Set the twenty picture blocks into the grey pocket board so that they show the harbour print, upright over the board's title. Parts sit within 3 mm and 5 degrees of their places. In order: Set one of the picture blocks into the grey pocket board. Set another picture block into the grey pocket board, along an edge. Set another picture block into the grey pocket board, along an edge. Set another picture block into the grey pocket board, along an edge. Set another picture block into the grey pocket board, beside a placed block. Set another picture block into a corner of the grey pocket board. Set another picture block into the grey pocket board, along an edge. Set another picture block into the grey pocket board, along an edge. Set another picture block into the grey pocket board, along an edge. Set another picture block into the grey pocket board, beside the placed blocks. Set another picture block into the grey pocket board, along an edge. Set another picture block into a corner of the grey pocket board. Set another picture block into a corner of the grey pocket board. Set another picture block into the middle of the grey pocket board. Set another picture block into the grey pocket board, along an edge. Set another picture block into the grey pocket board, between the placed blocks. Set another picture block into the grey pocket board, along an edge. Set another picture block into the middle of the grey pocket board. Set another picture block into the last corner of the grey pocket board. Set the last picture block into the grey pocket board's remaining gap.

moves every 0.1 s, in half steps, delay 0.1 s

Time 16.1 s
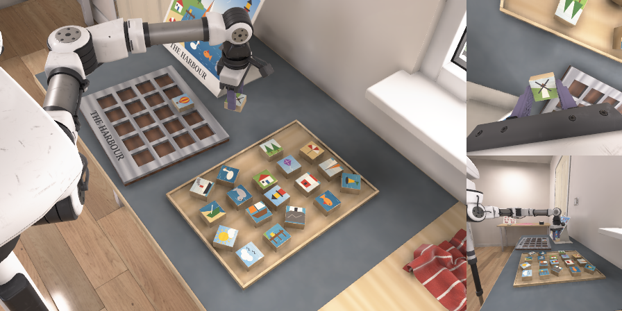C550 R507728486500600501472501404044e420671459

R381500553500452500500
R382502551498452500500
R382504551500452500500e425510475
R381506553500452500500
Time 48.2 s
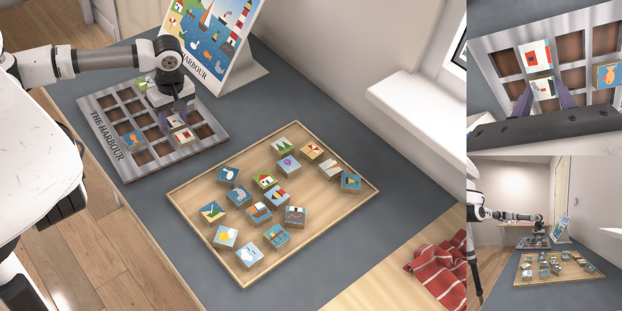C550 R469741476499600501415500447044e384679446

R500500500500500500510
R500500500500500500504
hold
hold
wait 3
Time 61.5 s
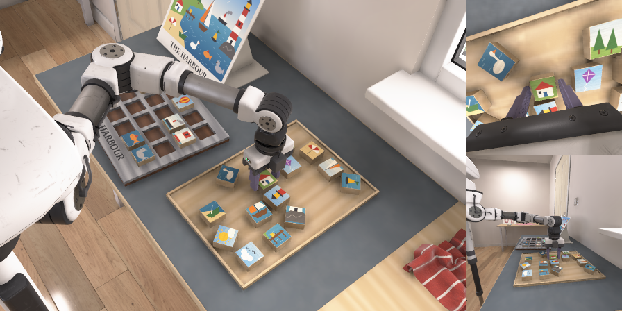C550 R528742431499600501581500559055e443681458

hold
hold
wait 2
R500486500
R500470500
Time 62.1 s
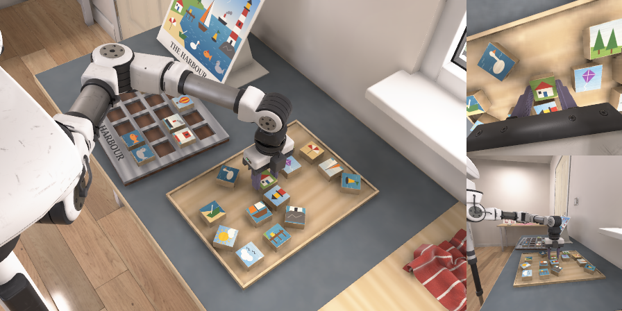C550 R528742431499600501581500559044e443681458

R500456500
R498452502500502500500
R489460510500506500500
R475472520500512500500
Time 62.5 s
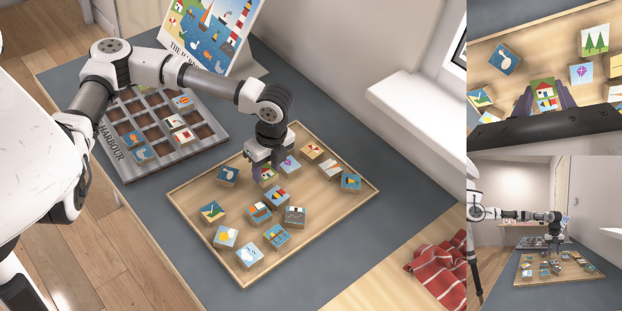C550 R528735431500600501581500559044e442677458

R452480540500524500500
R430484556500536500500
R414488568500542500500
R404492574500546500500e394498492
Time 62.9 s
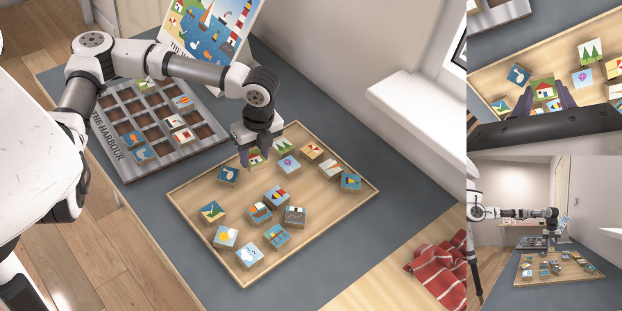C550 R519730438500600501589500545044e431675459

R401492576500548500500e390504485
R401492578500550500500
R403494578500550500500
R403500576500550502500
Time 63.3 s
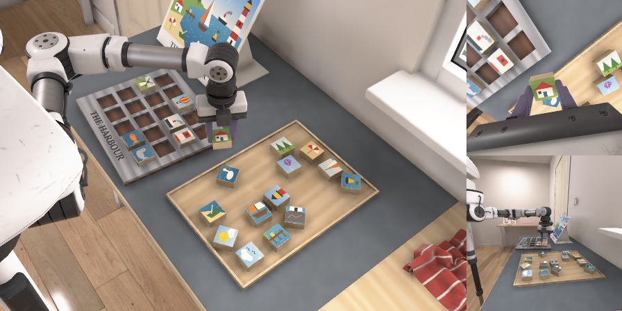C550 R499728454500600501599500512044e408674457

R403498578502550502500
R403498578502550500500e424504465
R403500578500548500500
R403502576500548500500
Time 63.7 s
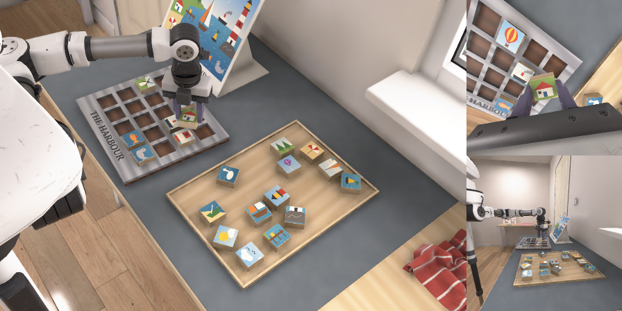C550 R478728470500600501597501476044e390674450

R401504576500550502500
R401506578502550502500
R403506578500550500500
R403508576500550500500
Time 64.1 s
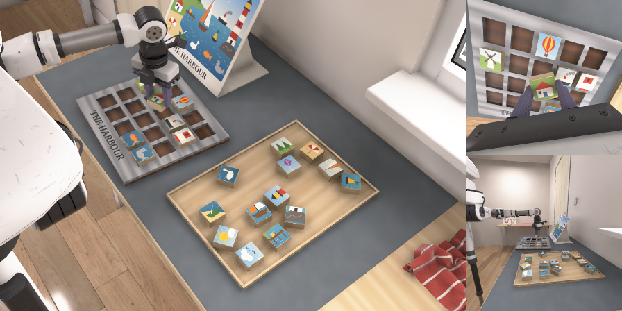C550 R458728486499600501583501444044e378674443

R408510571500546502500e475508480
R417512564502540502500
R441516548502530500500
R462520530500520500500
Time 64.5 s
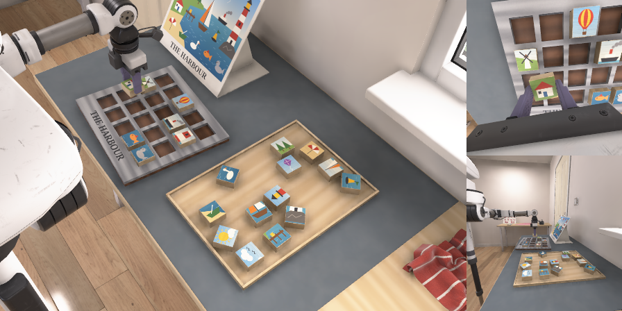C550 R439730501499600500561501421044e373675439

R484530513500510502500
R497536505
R502526500
hold
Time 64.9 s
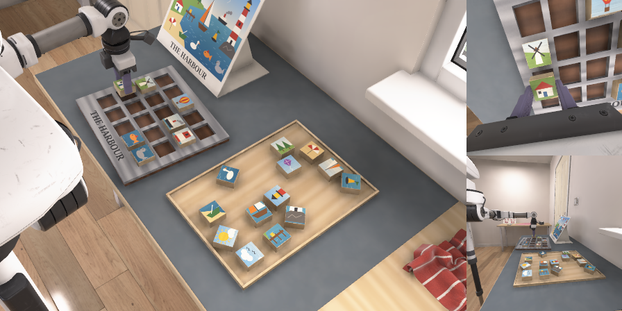C550 R434736505499600501553501415044e373678438

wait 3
R500500500
R500502500
R502506500
R502508500
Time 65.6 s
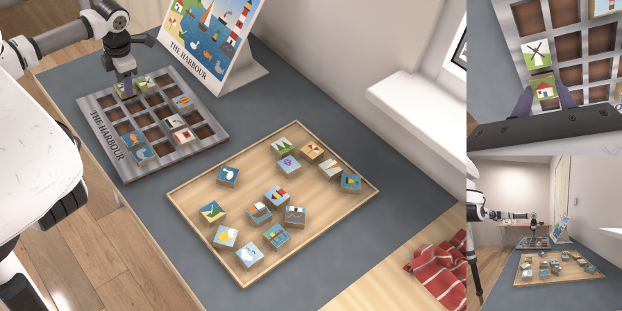C550 R434737505499600501554501416044e373678438

R502510500
R500512500
R500512500
R500510500
